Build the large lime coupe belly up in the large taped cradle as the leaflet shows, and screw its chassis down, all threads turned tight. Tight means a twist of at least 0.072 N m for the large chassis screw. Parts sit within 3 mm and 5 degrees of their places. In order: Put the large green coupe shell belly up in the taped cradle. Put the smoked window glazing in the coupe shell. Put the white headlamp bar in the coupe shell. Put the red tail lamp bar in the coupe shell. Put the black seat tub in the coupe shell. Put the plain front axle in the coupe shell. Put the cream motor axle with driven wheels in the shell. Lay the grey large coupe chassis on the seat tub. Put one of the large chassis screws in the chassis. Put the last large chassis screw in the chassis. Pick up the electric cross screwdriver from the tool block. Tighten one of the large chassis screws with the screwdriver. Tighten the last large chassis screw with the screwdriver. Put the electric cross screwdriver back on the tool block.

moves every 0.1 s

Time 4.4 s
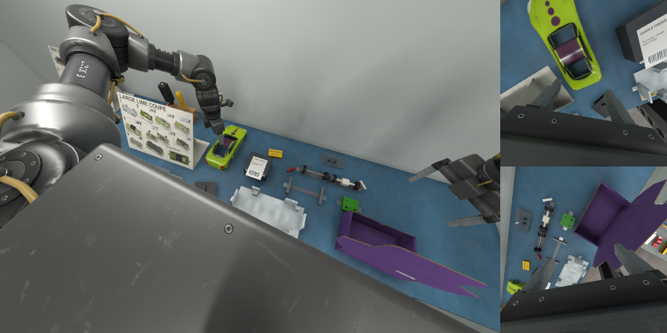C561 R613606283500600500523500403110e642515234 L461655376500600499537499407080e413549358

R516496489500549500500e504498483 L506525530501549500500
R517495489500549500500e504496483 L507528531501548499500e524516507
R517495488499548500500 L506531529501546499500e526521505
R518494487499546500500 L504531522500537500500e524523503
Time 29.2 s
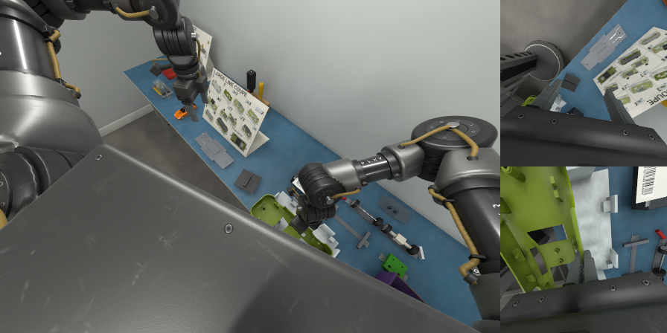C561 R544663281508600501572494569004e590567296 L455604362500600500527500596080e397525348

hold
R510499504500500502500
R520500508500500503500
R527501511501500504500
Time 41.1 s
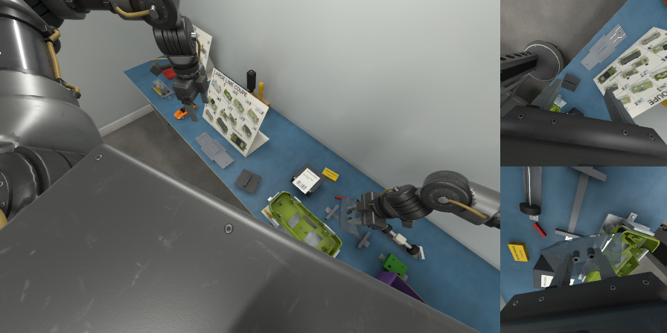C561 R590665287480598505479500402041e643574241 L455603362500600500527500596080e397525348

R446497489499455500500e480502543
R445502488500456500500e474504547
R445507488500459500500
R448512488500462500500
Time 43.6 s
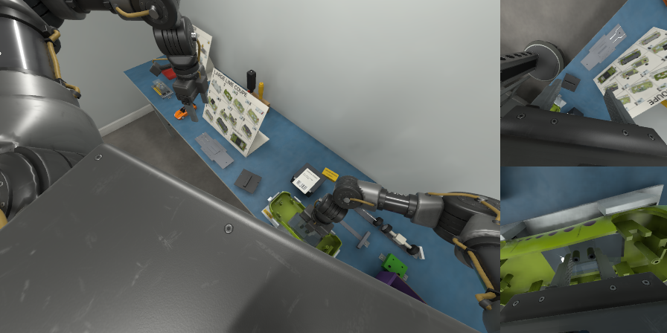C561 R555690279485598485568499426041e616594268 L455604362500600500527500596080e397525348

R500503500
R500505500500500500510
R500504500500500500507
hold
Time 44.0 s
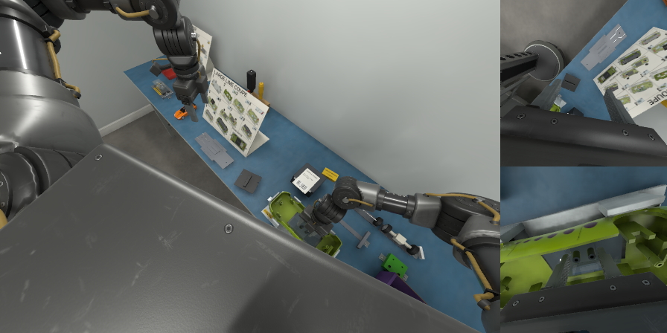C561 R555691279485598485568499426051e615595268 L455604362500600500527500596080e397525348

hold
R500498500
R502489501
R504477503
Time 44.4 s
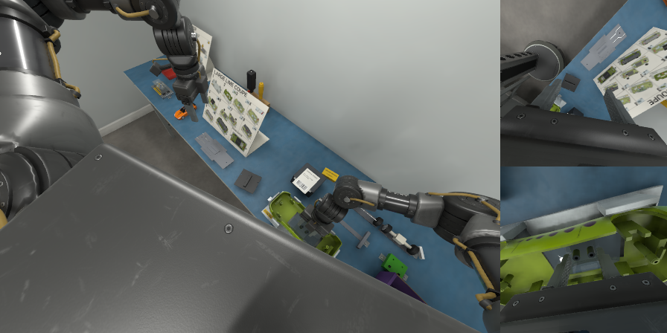C561 R555689279485598485568499426048e616594268 L455604362500600500527500596080e397525348

R506464506e511474507
R509457506500501500514e514468507
R520457504500503500500e521466498
R532463500501506499500
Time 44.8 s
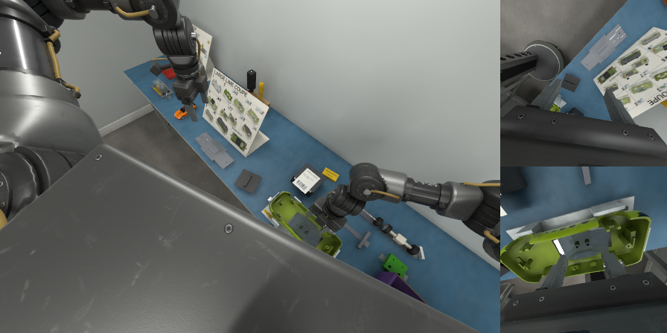C561 R561672281485598486566500424062e622583270 L455604361500600500527500596080e397526348

R545475496501509499500
R552488491501510498500
R556497488501511498500
R557501488501512498500
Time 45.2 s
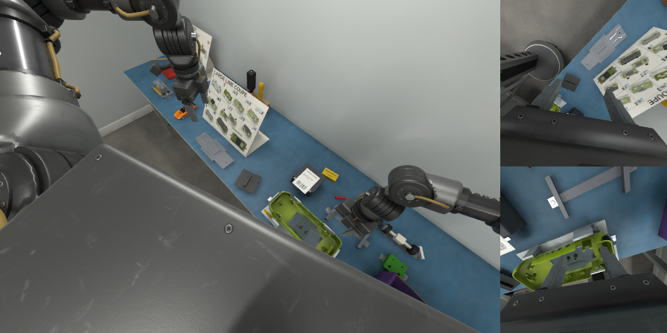C561 R582667278486598490554500416062e635575256 L455604362500600500527500596080e397526348

R556504488501513498500
R555505489501514497500e522491456
R555505488502514497500e518489459
R556505488502514497500
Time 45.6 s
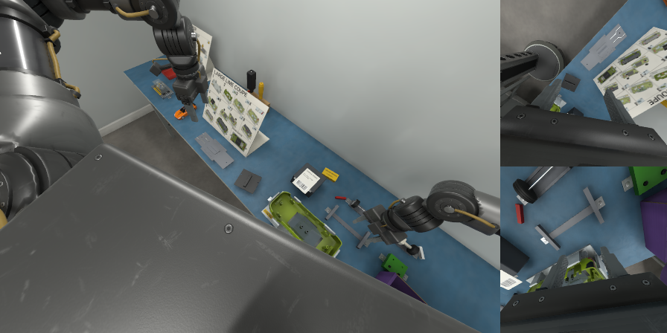C561 R604669273488599495537500407062e645571237 L455604362500600500527500596080e397525348

R555506487501514497500
R556506488501515496500
R556505488501515496500
R556505488501515497500
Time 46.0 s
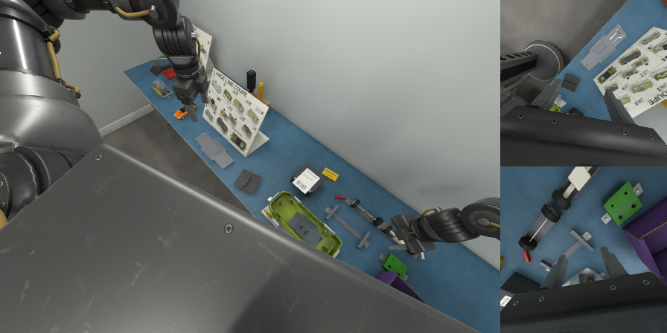C561 R627672268491600498517500401062e649568223 L455604362500600500527500596080e397525348

R556505487500515497500
R556505487500514496500
R555506488500513496500e502496489
R556506487500513497500
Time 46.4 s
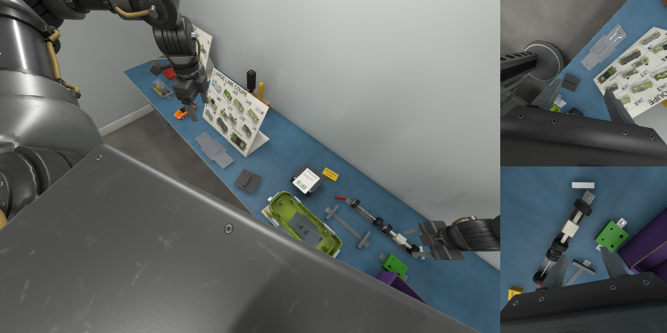C561 R649674263495600500497499400062e650567216 L455603362500600500527500596080e397525348

R556507488500513497500
R555509488500512497500
R550514489500510497500
R543518489500508497500
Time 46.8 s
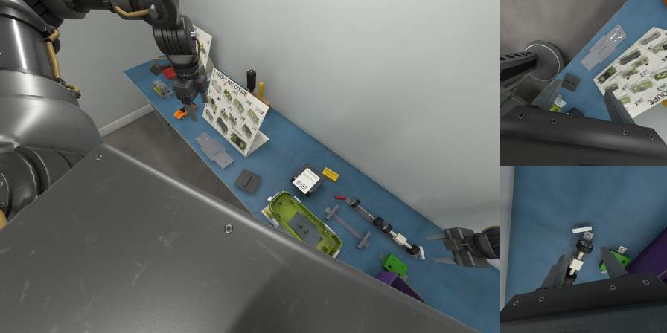C561 R670678258498600500482500402062e650569216 L455603362500600500527500596080e397525348

R530521493500506498500
R517521496500504498500
R507514499500502499500
hold
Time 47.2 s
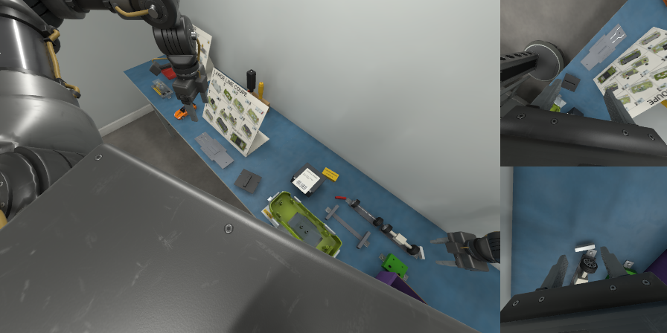C561 R677685256500600500477500403062e648574220 L455603362500600500527500596080e397525348

hold
hold
hold
R498509500
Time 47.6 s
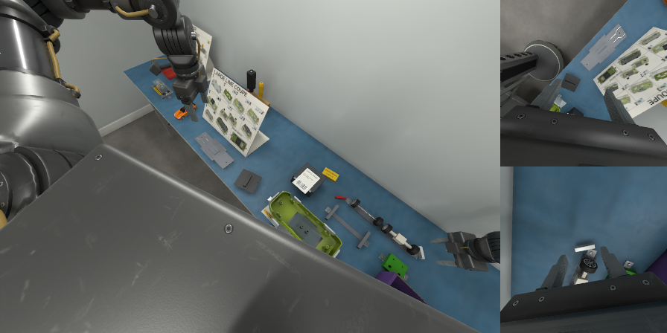C561 R677685257500600500477500403062e648575220 L455603362500600500527500596080e397525348

R496518500500501500500
R496522500
R499519500
R499516500
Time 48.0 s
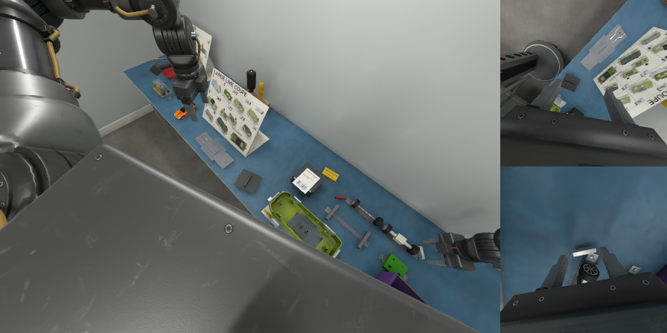C561 R676693256500600500476500403062e646580223 L455603362500600500527500596080e397525348

R500514499
R500512500
R500510499
R500507501
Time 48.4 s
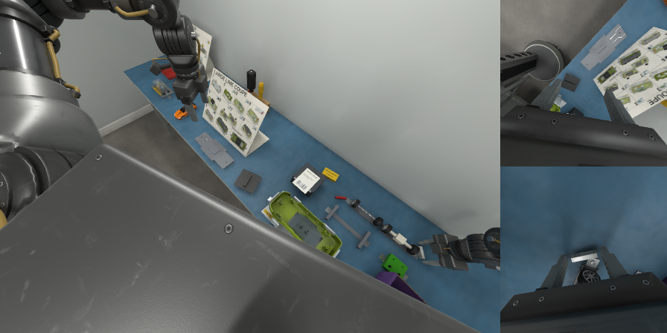C561 R676698256500600500476500403062e644584225 L455603362500600500527500596080e397525348

R500505500
hold
hold
R500500500500500499460
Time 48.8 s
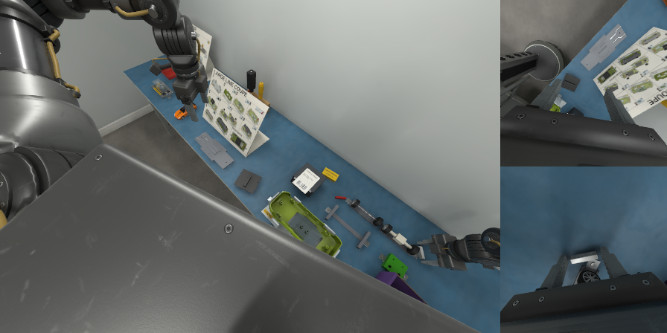C561 R676699256500600500476500403062e643585226 L455603362500600500527500596080e397525348

R500500500500500500460
R500500500500500500460
R500500500500500500460
R500500500500500500490
R500500500500500500490
R500500500500500500490
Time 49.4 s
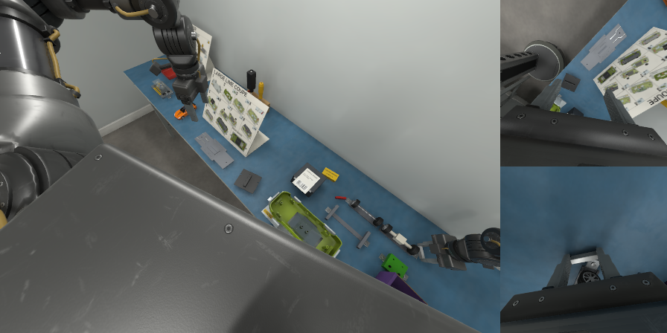C561 R676699257500600500476500403047e643585226 L455603362500600500527500596080e397525348

hold
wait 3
R499488500
R498476500
R491464503500501500500e513468482
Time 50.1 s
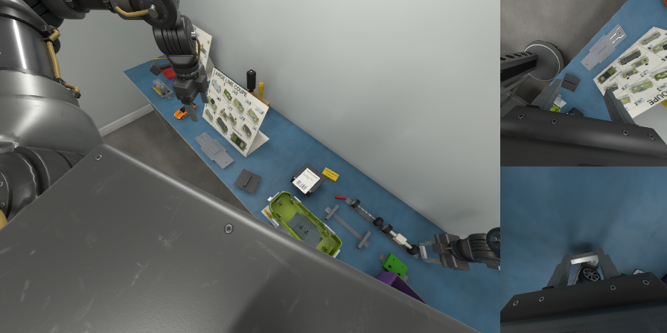C561 R676694257501600500476500403047e645582223 L455603362500600500527500596080e397525348

R481459506500503500500
R468459511500504500500
R458464514499505501500
R451470517499505501500
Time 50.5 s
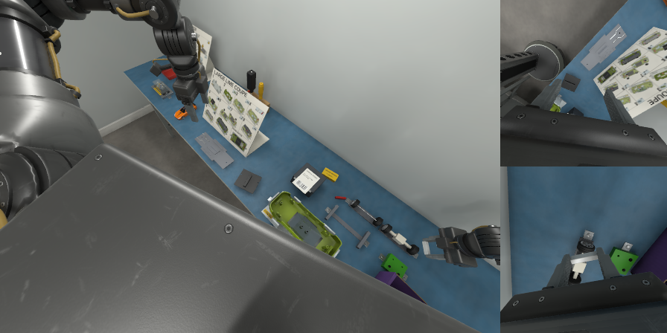C561 R665679261501600500471500404047e649570216 L455604362500600500527500596080e397526348

R448474518500505501500
R448479519500505501500
R446482518500506501500e500495513
R445485518499507501500
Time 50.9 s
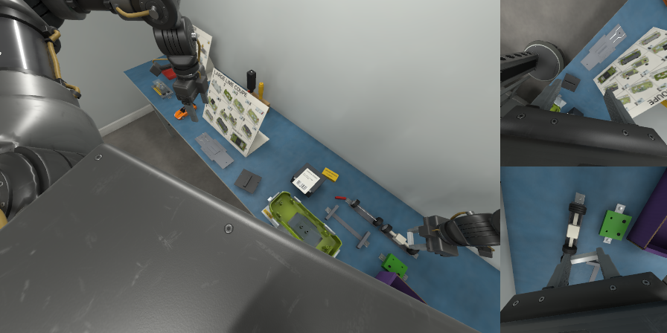C561 R644670268501600500464500407047e650567217 L455604362500600500527500596080e397525348

R444487519499507500500
R444489520500507500500
R444491520500506501500
R444493519500507501500
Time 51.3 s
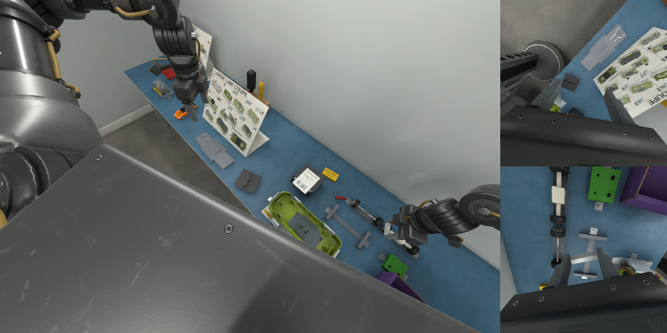C561 R621665275501600500455500411047e648569228 L455603362500600500527500596080e397525348

R444494519500507500500e486505545
R443495519500507500500e482499552
R443496520500507500500e478493557
R444497519499507501500e473493557
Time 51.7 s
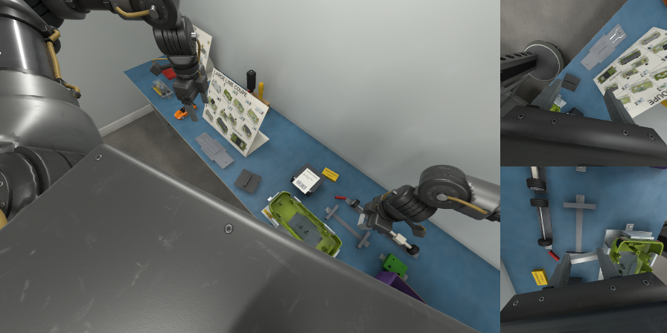C561 R599663283501600500447501416047e641569249 L455604362500600500527500596080e397525348

R444497519499507501500e468493557
R443498519500507501500e462494556
R444499519500507500500e459500551
R444499519500507500500e455497549
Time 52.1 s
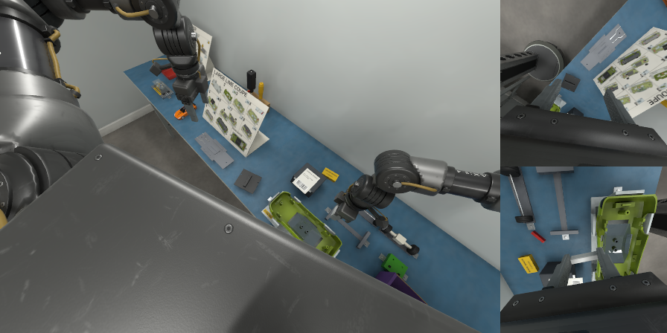C561 R576662291500600500438500421047e626567271 L455604362500600500527500596080e397525348

R444499519500507500500e452496546
R444499519500506500500e450497541
R443500519500506500500e449504535
R443501519501505500500e449505530
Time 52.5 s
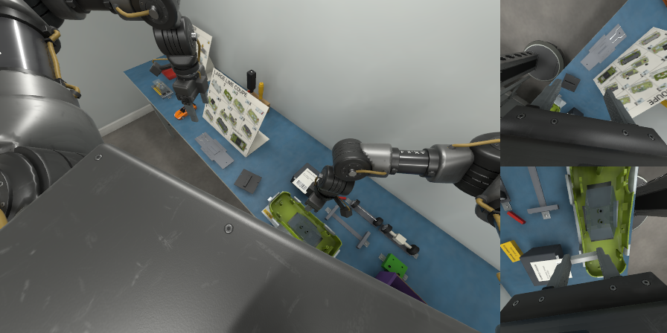C561 R554662299501600499432500427047e607567288 L455604362500600500527500596080e397525348

R444504518500505501500e445500528
R449510517500504501500e447501523
R457517515501504500500e455509515
R471522510501503500500
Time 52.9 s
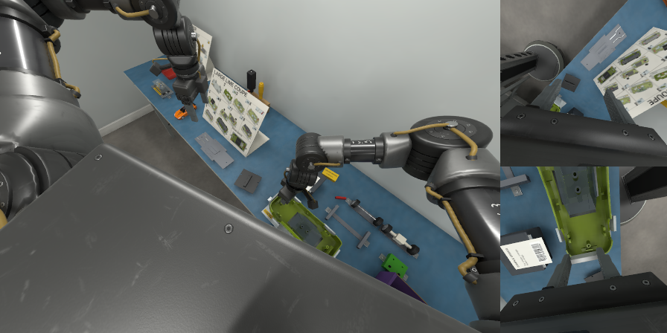C561 R533666306500600499427500432047e586569297 L455604362500600500527500596080e397525348

R485522505
R496515501
R500506500
hold
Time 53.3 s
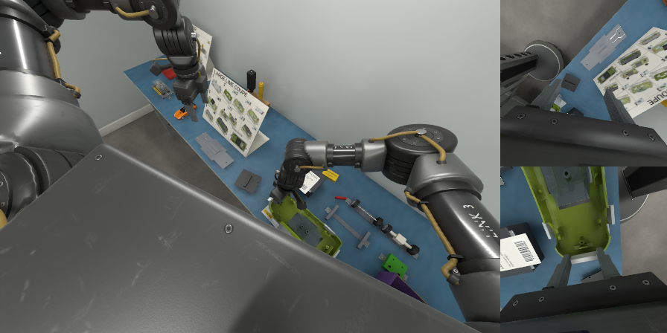C561 R529672307500600500426500432047e581574297 L455604362500600500527500596080e397525348

hold
hold
R500506499
R501512499500501500500
